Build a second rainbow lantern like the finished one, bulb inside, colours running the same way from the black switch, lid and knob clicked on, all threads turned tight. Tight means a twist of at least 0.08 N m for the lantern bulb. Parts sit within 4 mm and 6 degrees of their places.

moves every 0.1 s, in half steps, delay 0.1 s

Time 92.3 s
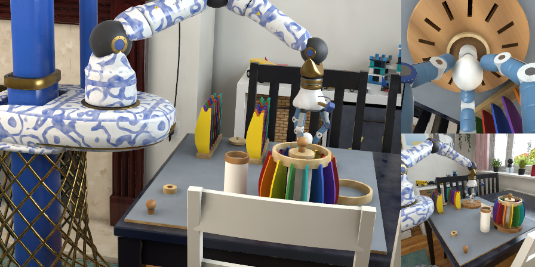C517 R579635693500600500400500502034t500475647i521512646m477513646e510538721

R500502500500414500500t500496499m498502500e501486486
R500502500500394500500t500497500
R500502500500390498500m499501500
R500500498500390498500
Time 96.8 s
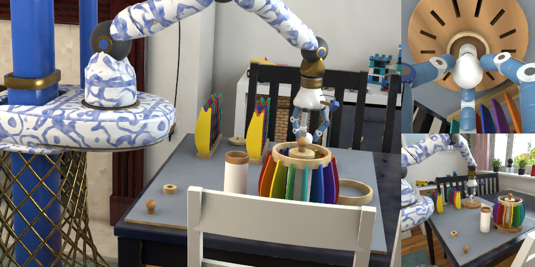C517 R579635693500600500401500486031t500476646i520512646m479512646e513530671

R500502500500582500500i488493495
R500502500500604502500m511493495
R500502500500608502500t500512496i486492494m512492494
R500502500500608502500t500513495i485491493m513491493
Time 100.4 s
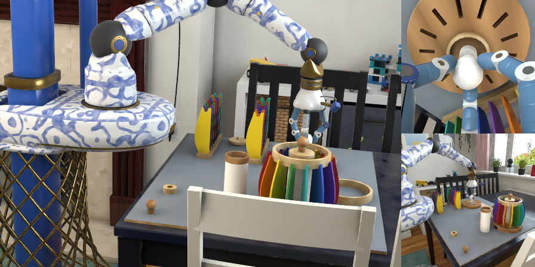C517 R579635693500600500402500482029t500477647i520508646m482514645e510538720

Ri483497493m510484493
hold
Ri482499493m510483493
R500504500500502500500t500510496i486499495m510491495
Rt500504499i495500499m503496499
Rt500499500i501500500m500501500
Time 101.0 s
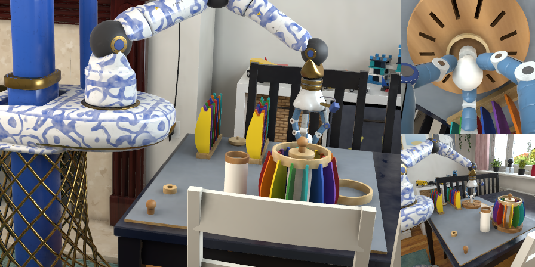C517 R579635693500600500401500486029t500478647i520508645m481514646e511538720

Rt500498500
Rt500498500i501501500m499501500
Rt500498500i502501500m498501500
Rt500494500i505504500m495503500
Rt500489499i509508500m489505500
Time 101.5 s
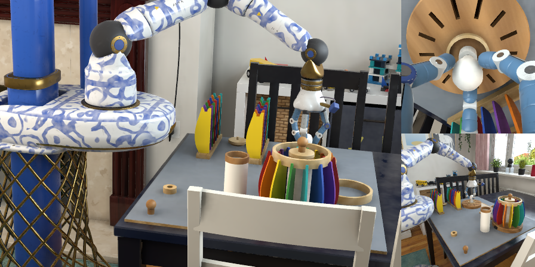C517 R579636693500600500401500486035t500474647i523509646m479515646e511538720

R500496500t500485500i513510501m485506501
R498470500t500484500i515511501m483507501
R495444495500498500500m489505500
R479434471500496500500t500494500i506505500m495502500
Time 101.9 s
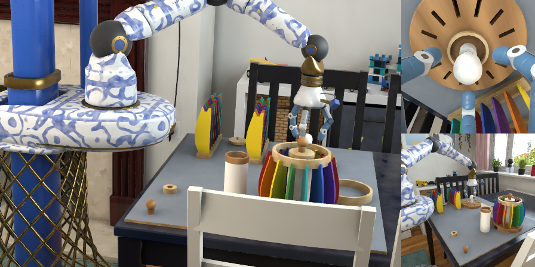C517 R579631693500600500401500486070t500457647i537520647m462522647e510537720

R462440444500494500500
R448454421500492500500e476446475
R439468405500490502500e479450470
R434476400500490502500e481452462
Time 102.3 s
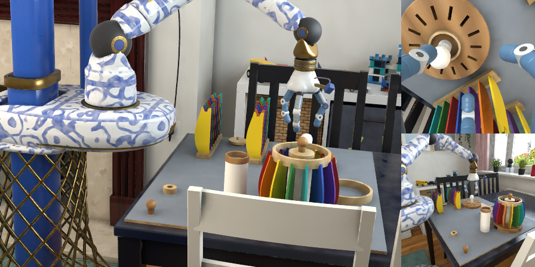C517 R570620681501600500402501481077t500453647i541523647m459523647e505526716

R432476399500490502500e480454457
R430476399500488502500e481458453
R432476399500488502500
R432476397498490500500
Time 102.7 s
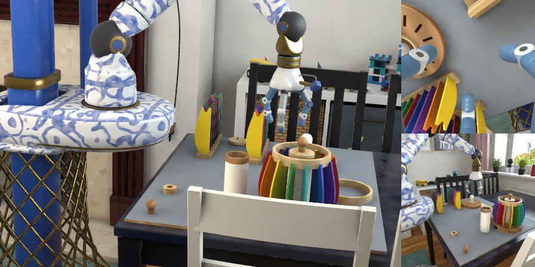C517 R556614660501600501404501473077t500453647i541523647m460523647e501516707

R434476400498490500500
R434476400500490502500
R434478400500490502500
R432480399498490502500
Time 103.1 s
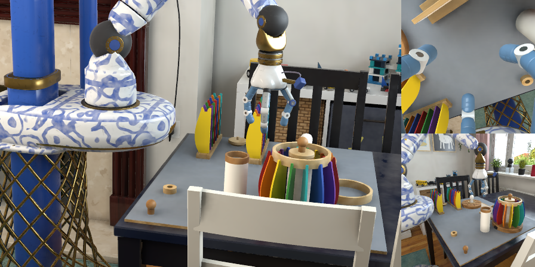C517 R542609638501600501406501466077t500453647i541523647m460523647e497509696

R434482401498488500500
R437496406500490500500
R445514416500492502500
R464536446498494502500
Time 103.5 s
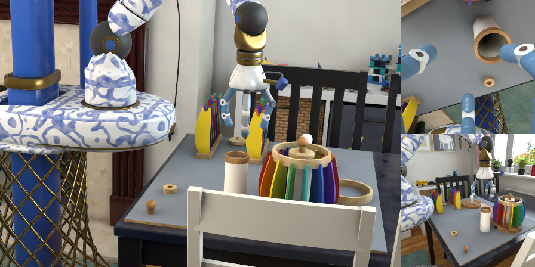C517 R526607616500600501409501459077t500453647i541523647m460523647e495507680

R483548474
R495536493
hold
hold
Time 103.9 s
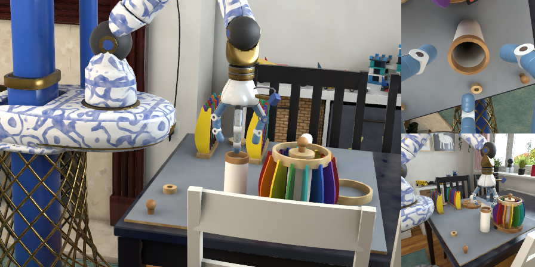C517 R524613613500600500410500457077t500453647i541523647m460523647e498509677

hold
R500528498
R499552496e524524490
R499562496
